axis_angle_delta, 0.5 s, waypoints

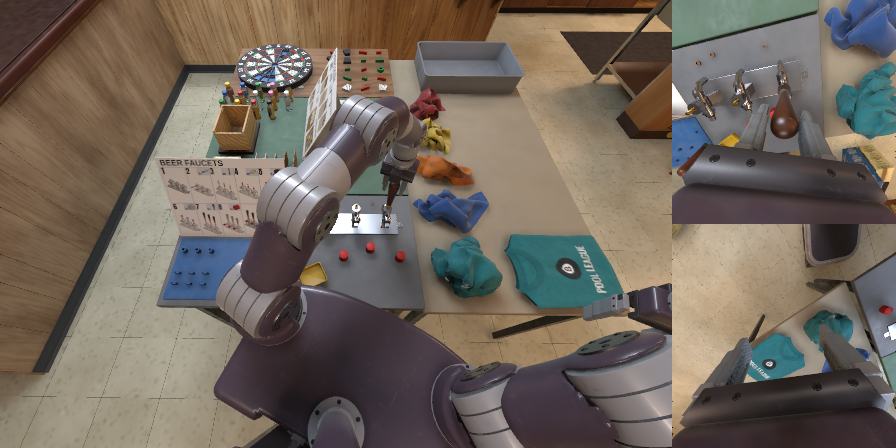R 323 -434 360, 0 0 -100, 0 100 0, 94. L 553 85 236, 1 0 -100, 4 -100 0, 43. Base. Head 25 60. Camera 4 26 921, 45 21 -87, 42 -91 0

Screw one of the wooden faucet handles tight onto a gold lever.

right position: 0.0 0.0 0.0; rotation: -0.69 -0.72 0.01 0.1
left position: 0.0 0.0 0.0; rotation: -0.02 0.00 1.00 41.9; gripper: 4.2
base: 0.0 0.0 0.0
